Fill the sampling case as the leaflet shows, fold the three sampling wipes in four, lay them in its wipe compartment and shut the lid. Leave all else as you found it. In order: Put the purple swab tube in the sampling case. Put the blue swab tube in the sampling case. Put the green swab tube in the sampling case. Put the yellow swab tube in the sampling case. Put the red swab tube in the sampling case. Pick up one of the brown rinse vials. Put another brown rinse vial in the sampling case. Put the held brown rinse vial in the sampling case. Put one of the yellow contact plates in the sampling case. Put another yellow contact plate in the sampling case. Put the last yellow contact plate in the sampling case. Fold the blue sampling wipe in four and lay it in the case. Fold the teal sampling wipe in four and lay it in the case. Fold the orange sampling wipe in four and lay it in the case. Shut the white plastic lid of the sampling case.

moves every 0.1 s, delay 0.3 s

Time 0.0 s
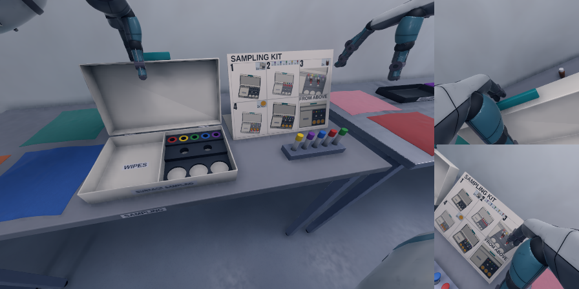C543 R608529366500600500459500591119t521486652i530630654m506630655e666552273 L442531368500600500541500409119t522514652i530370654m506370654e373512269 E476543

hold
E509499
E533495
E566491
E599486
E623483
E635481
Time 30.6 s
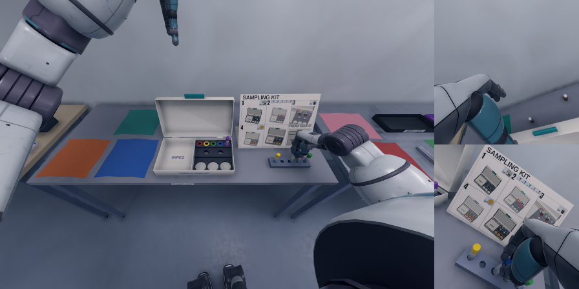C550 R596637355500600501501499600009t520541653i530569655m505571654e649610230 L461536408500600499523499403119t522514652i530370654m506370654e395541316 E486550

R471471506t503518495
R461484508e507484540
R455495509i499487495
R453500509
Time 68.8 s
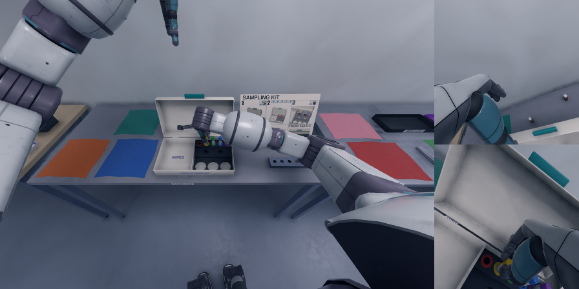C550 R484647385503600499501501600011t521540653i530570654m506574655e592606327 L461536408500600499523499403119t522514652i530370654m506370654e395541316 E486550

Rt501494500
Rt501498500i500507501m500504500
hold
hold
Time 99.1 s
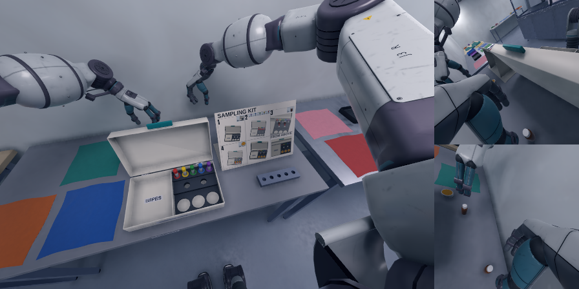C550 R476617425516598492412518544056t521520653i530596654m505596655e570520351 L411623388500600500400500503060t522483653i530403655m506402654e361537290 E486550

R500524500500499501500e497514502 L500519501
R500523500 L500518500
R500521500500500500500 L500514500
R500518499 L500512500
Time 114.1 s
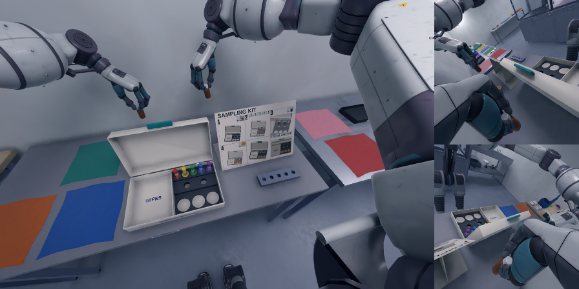C550 R487579403506600505425507434012t522541653i530574654m506572655e580512347 L410594388500600500400500503010t522459653i530429654m506427654e359524286 E486550

R499498458499509501500e530489486 L502468488500498500500e492484486
R498498458500509501500e528489486 L502472480500497500500e487485479
R498499457500509500500e525490486 L502481472500496500500e483489473
R498500457499510501500e523490486 L502489467500495499500e481492469
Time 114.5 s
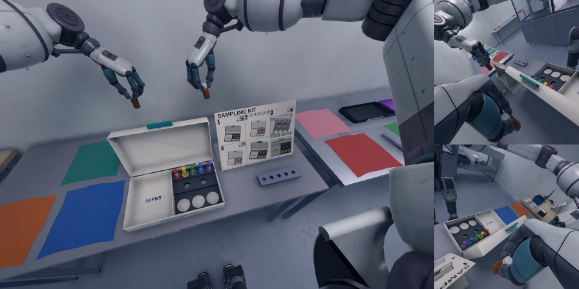C550 R486574387507600504418508444011t522541653i530573654m505572655e592504341 L410579385500600500400500501010t522459653i530429654m506427654e357517283 E486550

R498499458499510501500e522488485 L503494465500495499500
R498500458500509501500e519489486 L504499465499495500500
R499501458500509501500e517489486 L504501465499495500500
R499500459499509501500e515485485 L504499466500495499500
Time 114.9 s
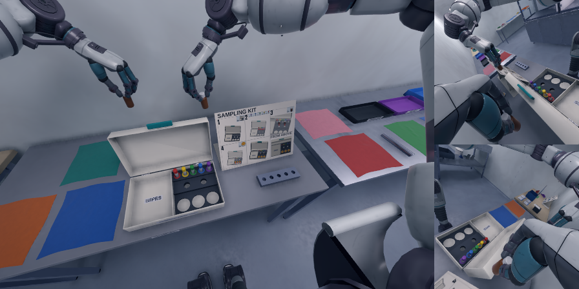C550 R485573369507600503410508456011t522541653i530573654m505572655e602499335 L411573372500600500400500494010t522459653i530429654m506427654e349513270 E486550

R499502458499509500500 L504500465500495499500
R498503458500509500500 L503501464499494499500
R498507460500509501500e508485487 L503498465500494499500e487501466
R499514462499509501500e503484489 L503499465500495500500
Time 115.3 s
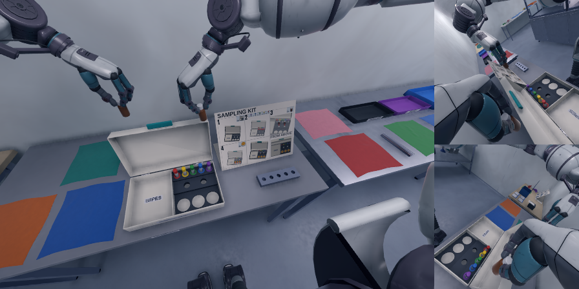C550 R484574350508600502405508469011t522541653i530573654m505572655e608493329 L413574357500600500401500486010t522459653i530429654m506427654e341513255 E486550

R500523467499508500500e501493496 L504500465500495500500
R500530473500507500500e499507504 L504501465499495500500
R499536481500505500500e499519511 L504502466499495499500
R499538488500503500500e501529515 L504504467500495499500
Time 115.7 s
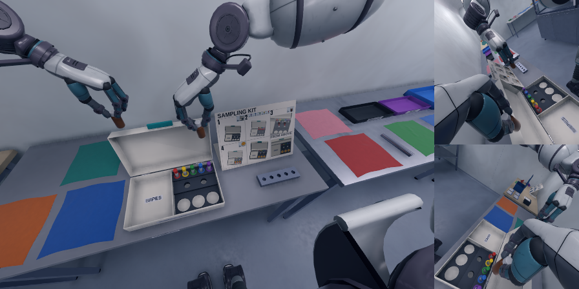C550 R484580334507600501402508482011t522541653i530573654m505572655e610487325 L414573341500600500403500477010t522459653i530429654m506427654e336514240 E486550

R500540493500502501500e500532515 L505510468500495500500
R501542496500502501500e500534515 L506516470499495500500
R500540498e499534514 L507520474499496499500
R500541498500501500500e496530513 L506526478499496499500
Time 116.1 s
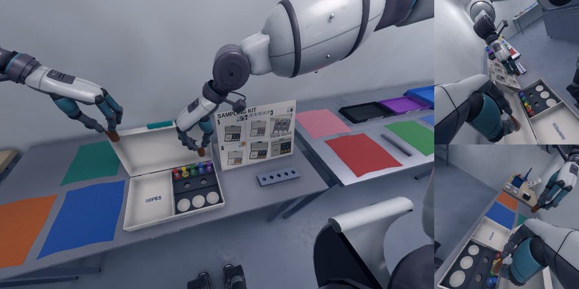C550 R483597327508600500401508488011t522541653i530573654m505572655e609498330 L416576326500600500405500469010t522459653i530429654m506427654e332518226 E486550

R500541498500502500500e497534511 L506528483500496500500
R500542497e498537511 L506529486500497500500
R500542498501502500500 L506527488500498500500
R500541498 L505522490500498500500
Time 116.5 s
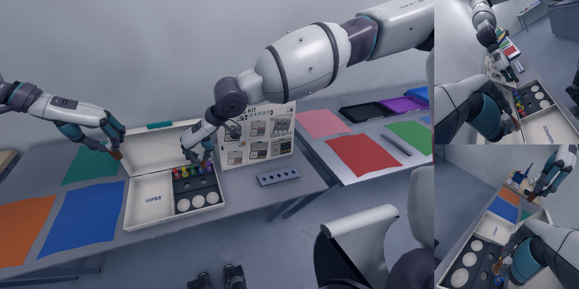C550 R483615327508600500401508491011t522541653i530573654m505572655e608512336 L419587316500600500407500463010t522459653i530429654m506427654e331524218 E486550

R500534498501501501500 L503517492
R500528498500501501500 L502514494500499499500
R501519499e497513503 L502510496
R501512499e498507502 L502506497500499500500
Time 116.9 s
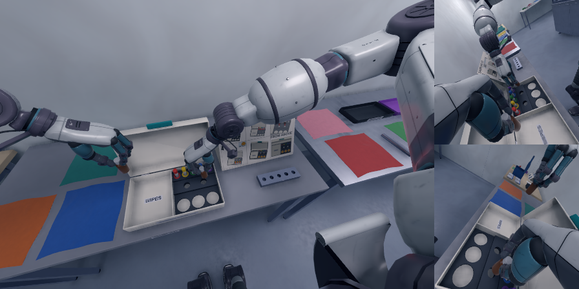C550 R483632325508600500401508493011t522541653i530573654m505572655e606525340 L421596311500600500408500461010t522459653i530429654m506427654e330528215 E486550

R500505500e499503500
L500500500
hold
hold
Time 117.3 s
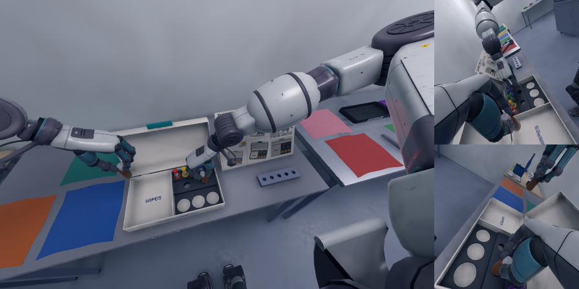C550 R483638325507600500400507494011t522541653i530573654m505572655e605529341 L422599310500600499409500459010t522459653i530429654m506427654e330529214 E486550

R500501500501500501500
R500501500501500502500
R501503500502500503500
R501504501503500505500
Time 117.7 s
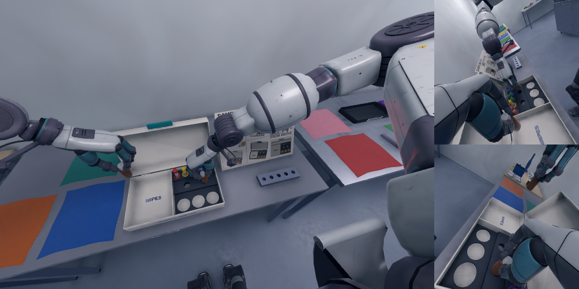C550 R483639325507600501400507494011t522541653i530573654m505572655e605530341 L422600311500600500409500459010t522459653i530429654m506427654e330529214 E486550

R501505501503500507500
R501506501504500507500
R501507502504500508500
R501508501504500508500
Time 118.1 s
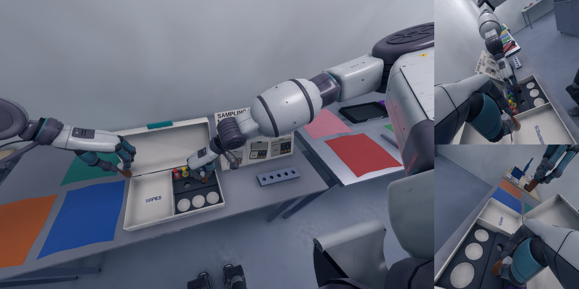C550 R483640326500600504400500494011t522541653i530573654m505572655e610535339 L422600310500600500409500459010t522459653i530429654m506427654e330529214 E486550

R501508501503500506500
R501508501502500503500
R500506500
R499504500
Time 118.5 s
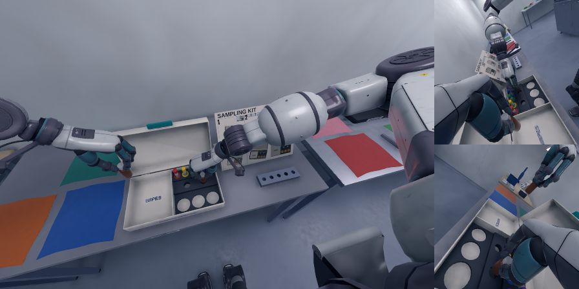C550 R483644327490599510401491494011t522541653i530573654m505572655e617544334 L422600310500600500409500459010t522459653i530429654m506427654e330529214 E486550

hold
hold
hold
R500501500
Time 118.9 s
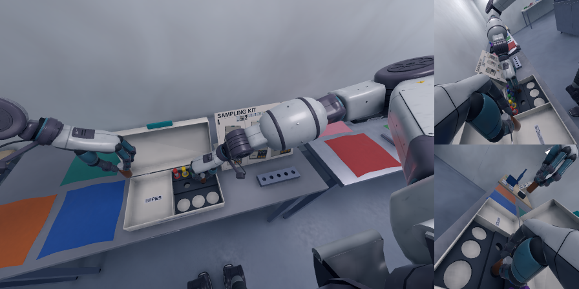C550 R483646327489599511401490494011t522541653i530573654m505572655e618547334 L422600310500600500409500459010t522459653i530429654m506427654e330529214 E486550

R500501501
R500502501499500499500
R500502502e495494504
hold
R500501501500500499500m501492496
hold
